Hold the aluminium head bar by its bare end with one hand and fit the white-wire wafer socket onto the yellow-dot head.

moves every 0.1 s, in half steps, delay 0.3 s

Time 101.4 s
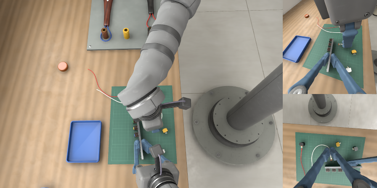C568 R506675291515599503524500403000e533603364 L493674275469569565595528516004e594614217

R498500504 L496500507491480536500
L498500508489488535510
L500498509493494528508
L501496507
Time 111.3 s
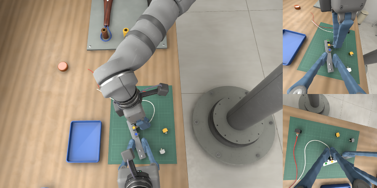C568 R497675290523596483531476408001e532604366 L492674275496570571600498508019e574605236

hold
hold
hold
hold
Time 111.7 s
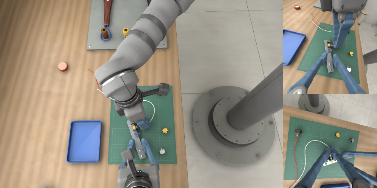C568 R497675290522596483531476408000e532604368 L492674275496570571600498508019e574605236

R500502500
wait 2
R498502499500500500510 L504520500499502497509
R498500499500500500509 L503520499
hold
R497492501500500500521 L503518499
R499468511 L503516499
R500440522e483484538 L503512499
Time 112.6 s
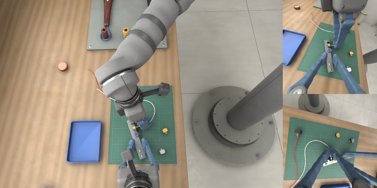C568 R497675290522596482531476408004e532605368 L492674275496570571600497508019e574605237

R509422536 L503508499
R521416547 L501506498496502500500
R535422554 L495506493487504500500
R547430558 L488506487478508500500
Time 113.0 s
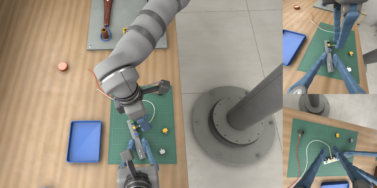C568 R497671291522596482531476408025e531603371 L492674275497570571600497507019e573605237

R545444552 L480508481469510500500
R539458542 L477508479463510502500
R527476527 L475508478462510503500
R515488514 L478508478464508504500
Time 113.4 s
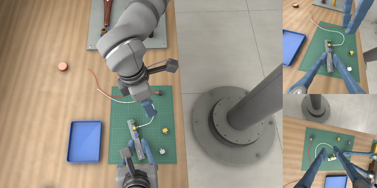C568 R502658299521596482531476408025e527601384 L491674275498574568600498506019e572604238

L482506482472508502500
L486506484479506503518
L491504491
hold
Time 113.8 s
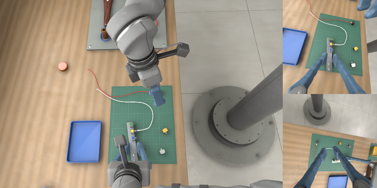C568 R507653304522596482531476408025e527600391 L487675272500585552600499500019e568599244

L497504496497500501500
hold
hold
hold
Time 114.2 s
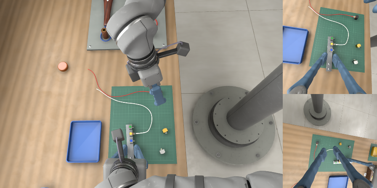C568 R507652304522596482531476408025e526600392 L486675270501590544600500498022e566597247

L504502502
L506492501
L515458501
L526420502
L550396503
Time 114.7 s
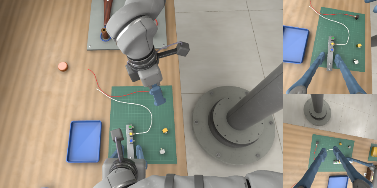C568 R507652304522596482531476408025e526600391 L485675270500590544600501498036e566596247

L569396506
L576414505
L567434505
L547462504
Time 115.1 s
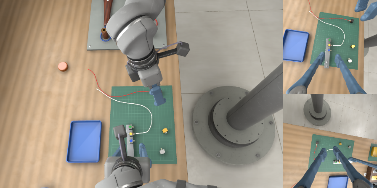C568 R507652304522596482531476408025e526600391 L488668270500590543600501498037e571592235

hold
hold
hold
L502498501
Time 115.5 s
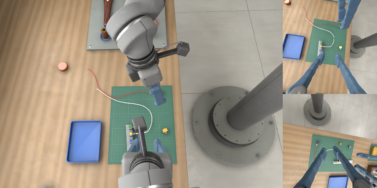C568 R507652304522596482531476408025e526600392 L499654271499590543600501498037e579586220

hold
hold
hold
hold
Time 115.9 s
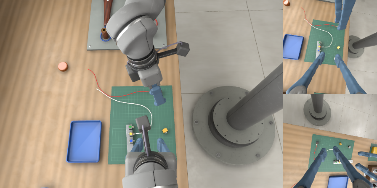C568 R507652304522596482531476408025e526600391 L501653271500590544600501498037e580586219

hold
hold
hold
hold
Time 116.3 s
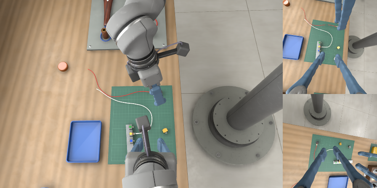C568 R507652304522596482531476408025e526600391 L501653271500590544600501498037e580586219

hold
hold
hold
hold
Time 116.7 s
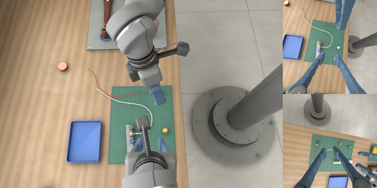C568 R507652304522596482531476408025e526600391 L501653271500590544600501498037e580586219

done
